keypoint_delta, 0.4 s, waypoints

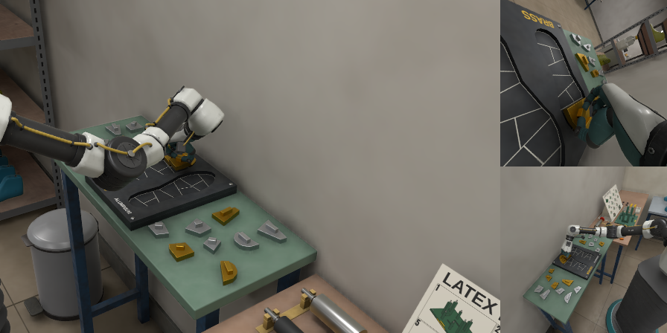R -149 780 1366, 11 94 32, -89 -6 46, 7, tips 19 31 107, 20 60 109, 6 45 63, -10 43 56, -22 42 50. Base. Camera 829, 3 50 86, 100 -7 0

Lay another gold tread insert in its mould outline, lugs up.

R493501509508500488520504482t500510494i501489494m500499501r500499500l501500500 B500500500
